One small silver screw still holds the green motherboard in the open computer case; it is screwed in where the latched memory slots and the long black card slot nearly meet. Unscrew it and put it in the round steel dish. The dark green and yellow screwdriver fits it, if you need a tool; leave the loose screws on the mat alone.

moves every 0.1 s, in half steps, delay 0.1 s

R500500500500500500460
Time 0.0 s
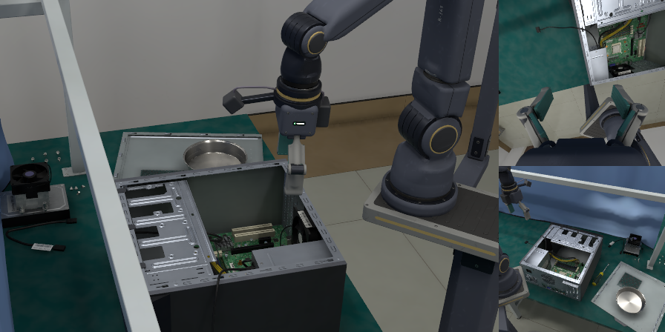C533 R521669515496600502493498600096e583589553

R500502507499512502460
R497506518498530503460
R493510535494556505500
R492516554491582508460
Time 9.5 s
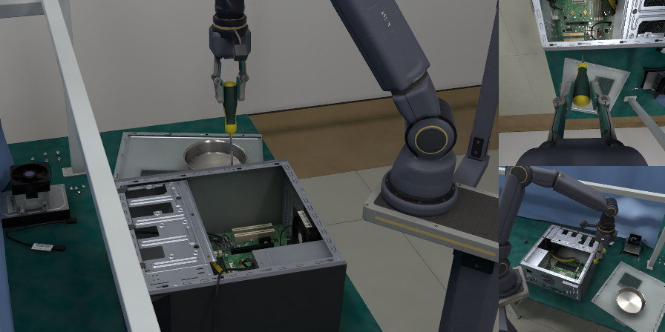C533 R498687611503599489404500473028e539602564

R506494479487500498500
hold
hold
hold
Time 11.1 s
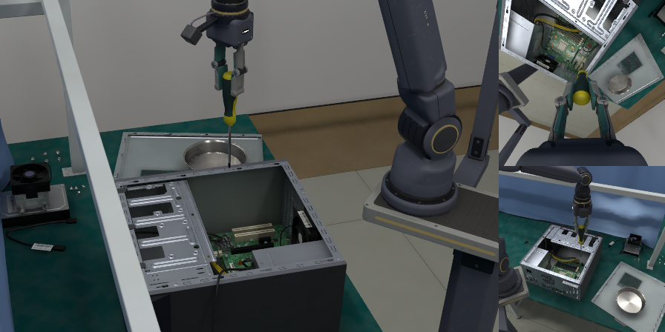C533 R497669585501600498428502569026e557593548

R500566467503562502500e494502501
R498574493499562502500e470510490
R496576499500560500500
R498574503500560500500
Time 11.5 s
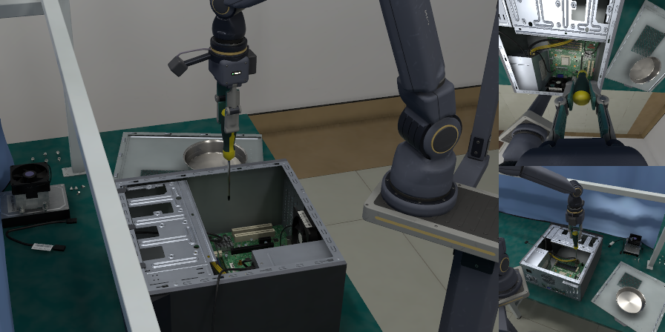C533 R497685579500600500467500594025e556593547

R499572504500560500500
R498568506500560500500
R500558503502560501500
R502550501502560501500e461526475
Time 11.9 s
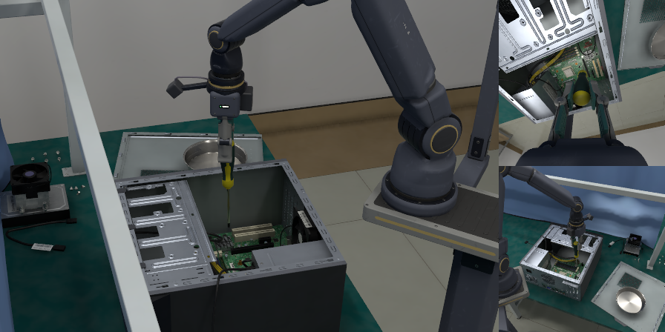C533 R496701580501600500512500599025e544599543

R498544503500560500500
R499540504500556500500
R500530503500544500500
R500518503500532500500
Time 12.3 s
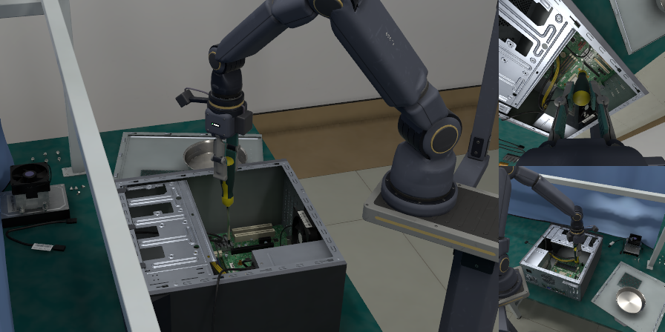C533 R496711580500600500556500583025e535606539

R499508502500516500500
R500502500
R502498497502500501500
hold
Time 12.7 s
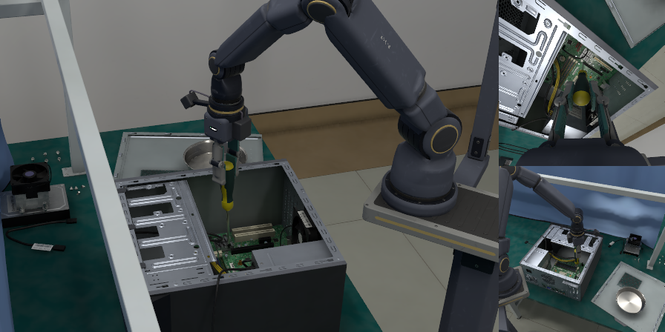C533 R496712581500600500562500579025e534607538

hold
R497508500
R494516498
R494514498
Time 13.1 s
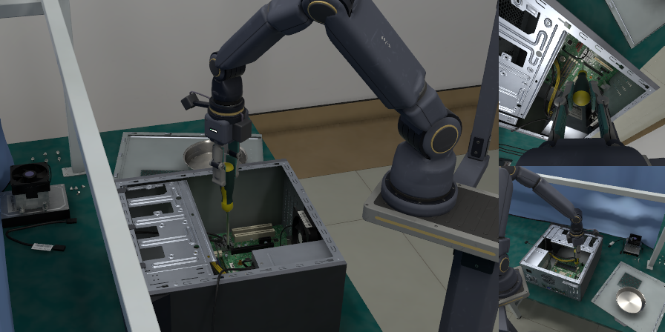C533 R496713580500600500562500578025e534606538

R498508499
R500508500
R500510500500496500500
R498510499500478500500
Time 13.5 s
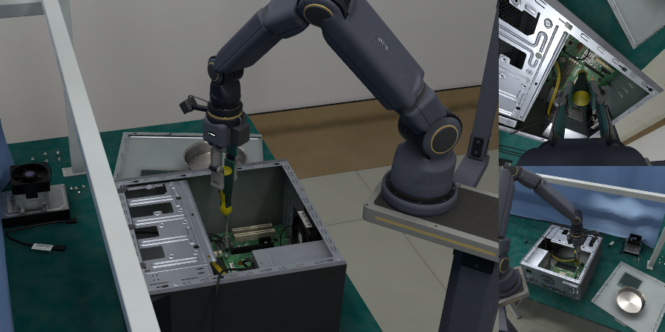C533 R495714580500600500562500579026e532608538

R500510497500456500500
R499510494500424500500
R502510491500394500500
R504510491500382500500
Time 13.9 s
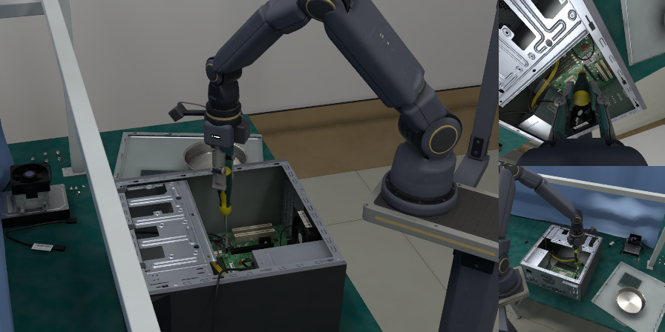C533 R495714579500600500524499597026e533606541

R506510495497378500500
R511510496497380500500
R509510494498382499500
R506510495500380497500
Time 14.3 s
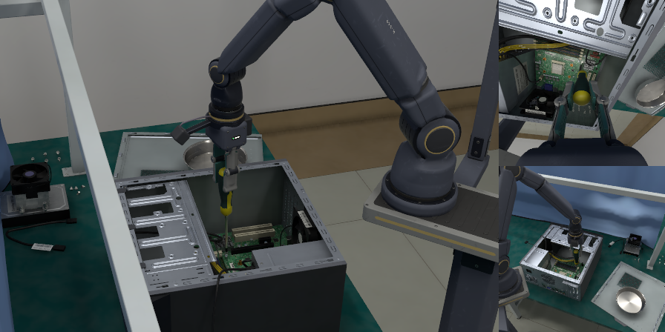C533 R496714578499600500439499579025e537603548

R508510496500380497500
R510510500498380499500
R510510503498380499500
R509510504498380499500
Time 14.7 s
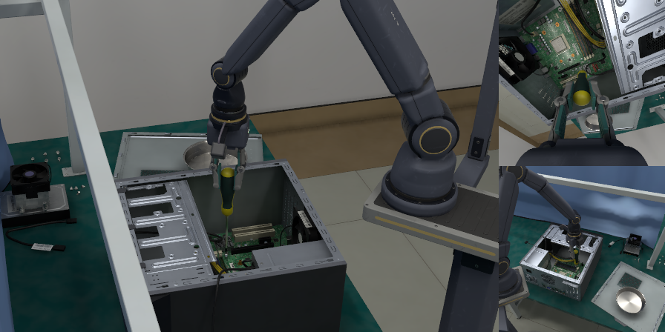C533 R497714578500600500400500502025e540600555

R509510504500380500500
R508510506500380500500
R507510508500382500500
R502510507501382498500
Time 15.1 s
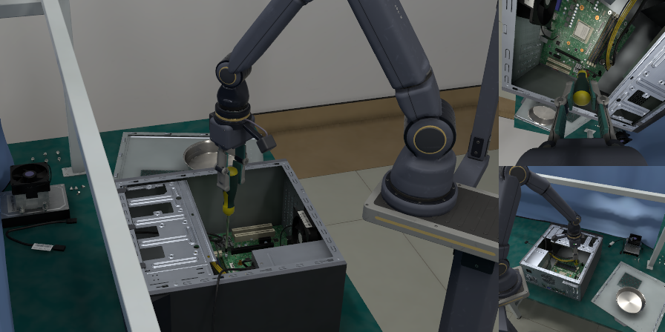C533 R499714579499600500436500423025e543599562

R500510507501382498500
R498510506501380498500
R498512509500380500500
R497512508500380500500
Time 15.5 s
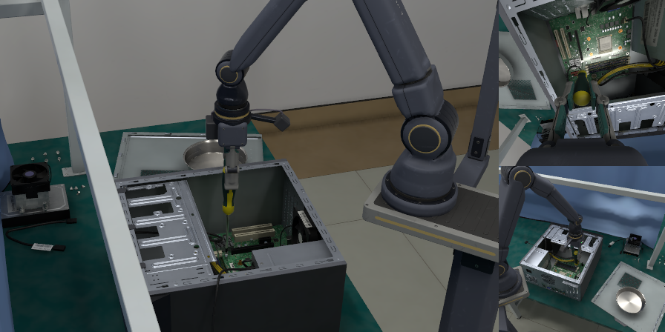C533 R498714581500600500530500405026e545600570

R496510505500380500500
R495510504500380500500
R496510502500380500500
R494510501500380500500
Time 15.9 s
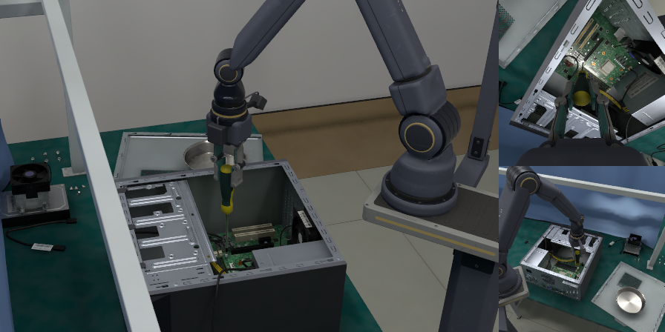C533 R497714582500600500594500465025e546601577

R494512498500382500500
R495512496500382500500
R495510494500380500500
R496512492500380500500
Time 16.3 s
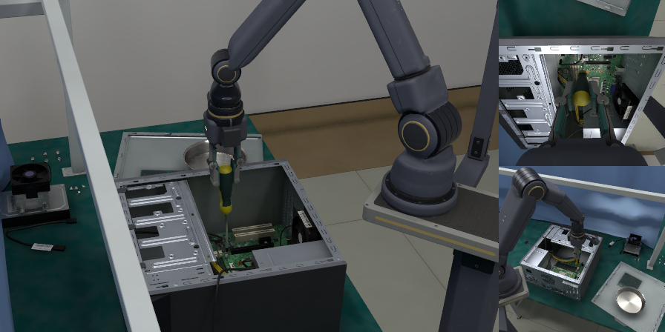C533 R495714581500600500586499551026e547603584

R500510493499386502500
R501510496497410500500
R500510497498438499500
R502510497500468500500
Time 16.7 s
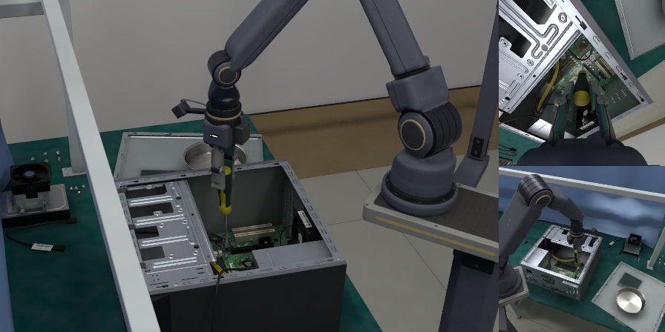C533 R495714580500600501540499592025e548605588

R504510501499488502500
hold
hold
R503502500
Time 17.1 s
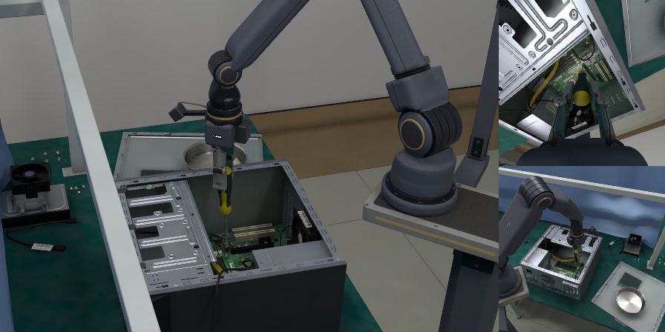C533 R495714580500600500531500595025e548606590

R503494500
R501492498
R500492500500502500500
R499494502500516500500
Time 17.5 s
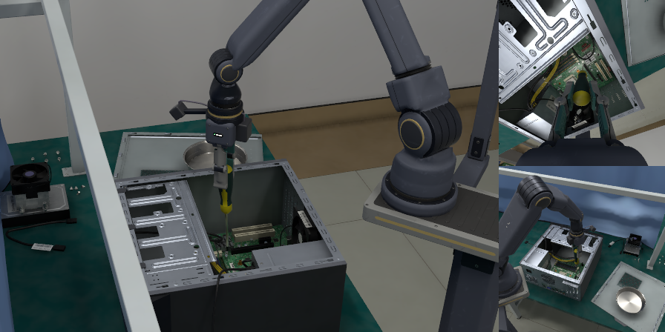C533 R496713579500600500531500595025e549605590

R499498502500534500500
R501500506500568500500
R502500507500600500500
R502498507500614500500
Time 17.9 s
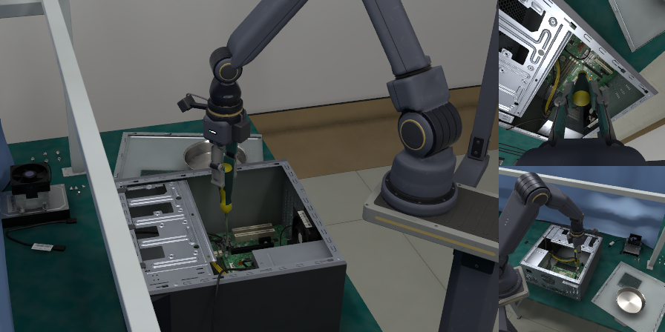C533 R496713580500600500565500576025e549604587

R505498506500616500500
R508498506500618500500
R504500501501616498500
R506500499501616498500
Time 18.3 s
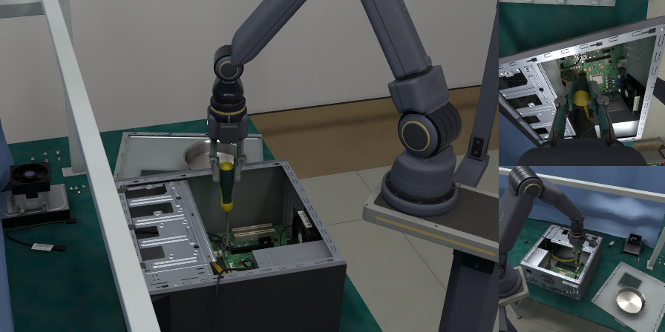C533 R497713582500600500600500497025e548601580

R509500502500618500500
R508498499500618500500
R505498496500616500500
R506500495500616500500
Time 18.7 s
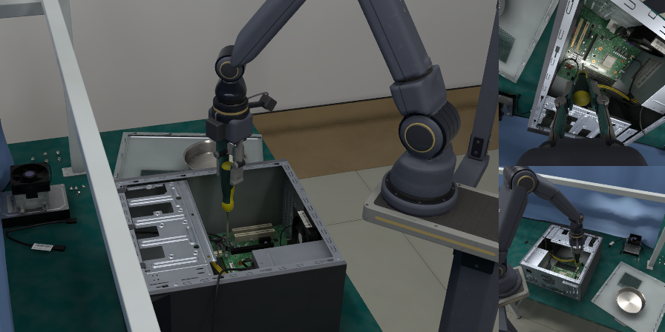C533 R498713581500600500560500420025e547600574

R505500494500616500500
R505500494500618500500
R503500492500618500500
R499500492500616500500
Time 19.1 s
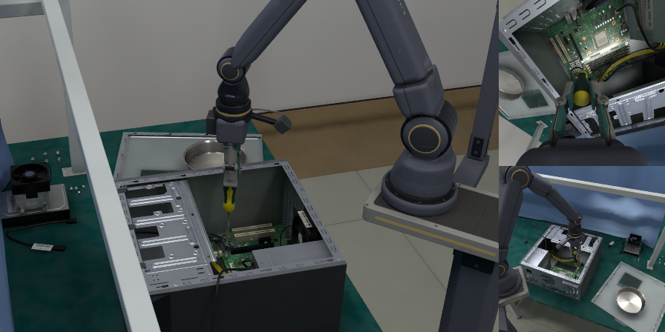C533 R499713580500600500476500403025e546599568

R496498492500616500500
R496500492500618500500
R495500494500618500500
R494500495500616500500
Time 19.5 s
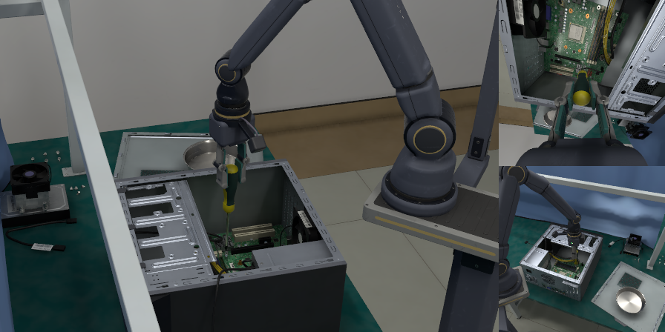C533 R499713578500600500409500458025e544599561

R494500498500618500500
R493500500500618500500
R492498501500616500500
R493498502500616500500
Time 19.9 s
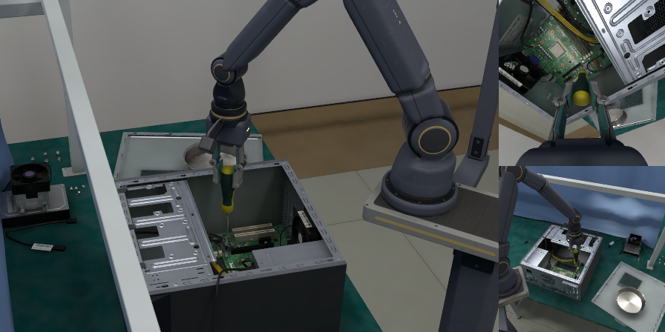C533 R497713578500600500416500554025e540600554

R495500504500616500500
R494500505500618500500
R492500507501618498500
R495500506501616498500e482516461
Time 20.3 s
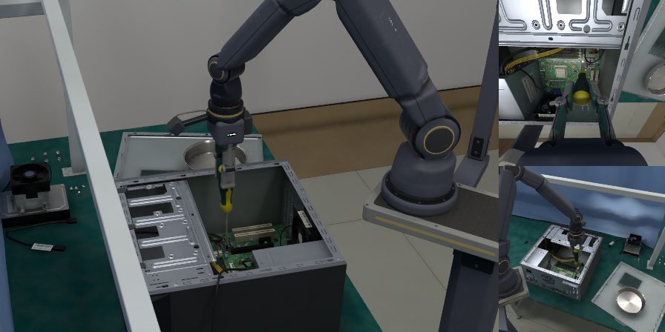C533 R495713579500600500489500599025e537603548

R502500504502610501500
R502500504502582501500
R499500504500550500500
R500500500500522500500
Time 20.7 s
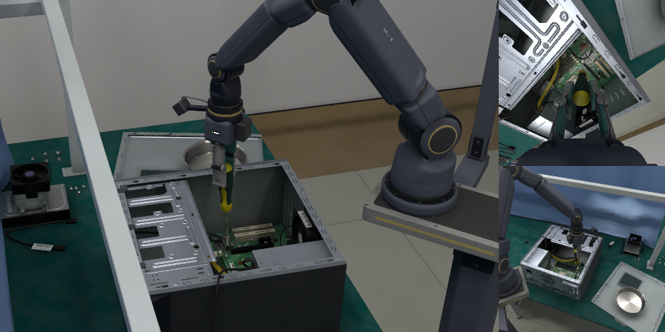C533 R495713580500600500547500588025e535604543

R502500501500506500500
hold
hold
R498504499
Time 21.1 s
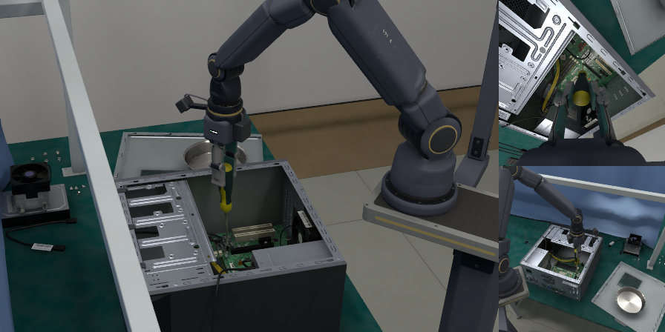C533 R495713580500600500552500585025e535605542

R497508500
R499510502
R499508502500498500500
R498504499500480500500
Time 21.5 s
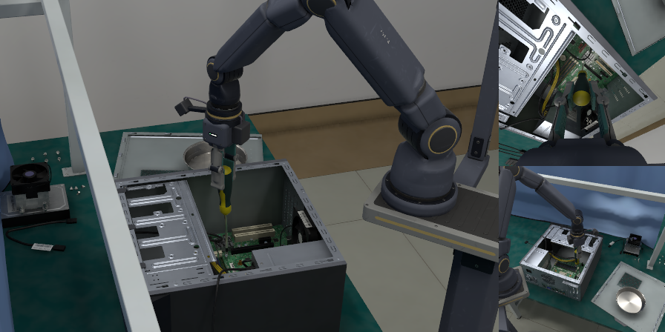C533 R495715580500600500552500585025e534606542

R500502497500456500500
R500502493500422500500
R502502491500396500500
R503502490500384500500
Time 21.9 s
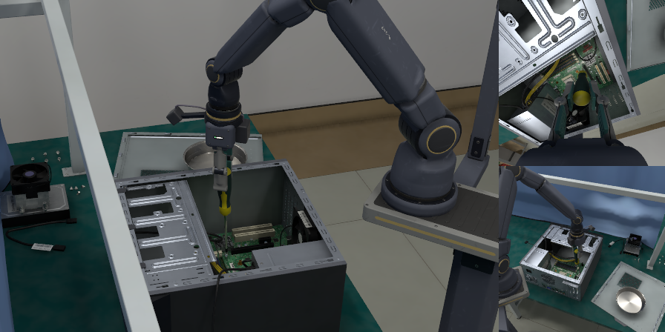C533 R495715579500600500511500599025e534605545

R504502491500382500500
R506502495497380500500
R508502496497382500500
R507502498497382500500
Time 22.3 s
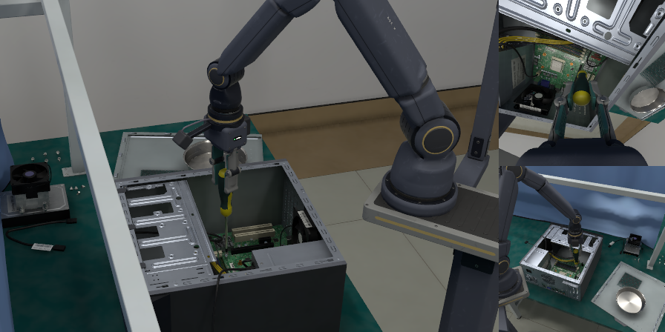C533 R496715578500600500422500563025e539601553

R507502498498382499500
R510502497500382500500
R512502501499382502500
R508502503498382499500
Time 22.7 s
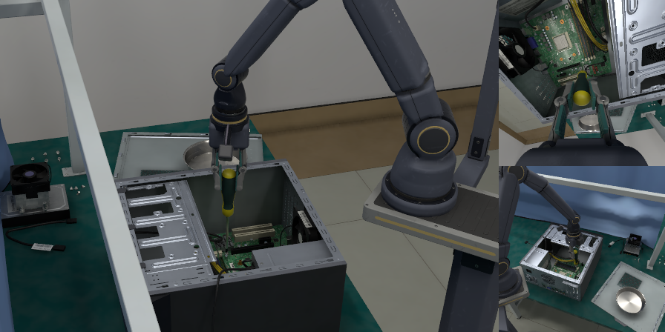C533 R498715577500600501401500490025e541600557

R505502506498382499500
R504502508498382499500
R501502508498382499500
R502502507500380500500
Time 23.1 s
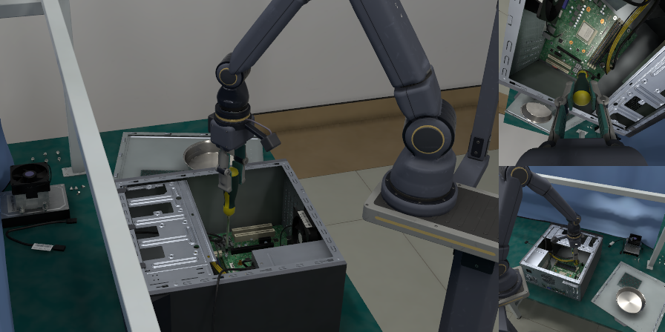C533 R499715579500600500445501416025e543599564

R503502510499380502500
R497502510497382500500
R494502508498384499500
R494502505500382500500
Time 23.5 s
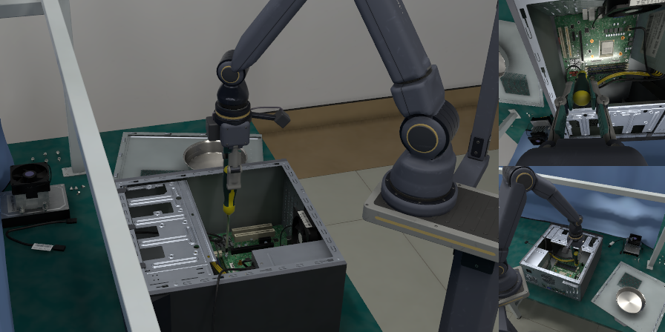C533 R499714581501600500542500409025e545600572

R494504505499382502500
R495504504499382502500
R493504502499382502500
R490504497500382500500
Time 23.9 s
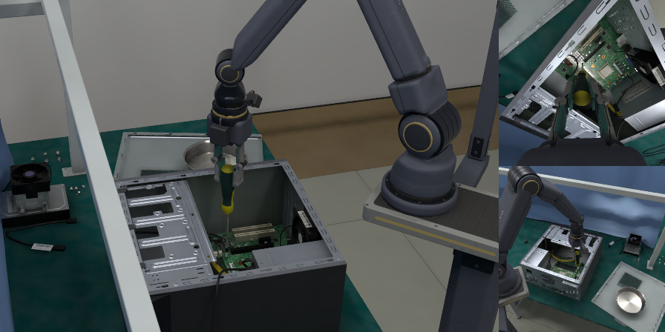C533 R498714582500600500594500465025e546601578

R491504496500384500500
R494504495499382502500
R494504495497382500500
R493504492498382499500
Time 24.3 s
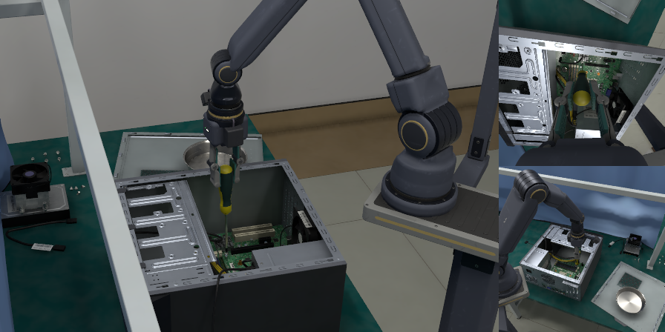C533 R495714581500600501580499561025e547604586

R495504494497388500500
R498504493497412500500
R502504494499440502500
R502504497499470502500
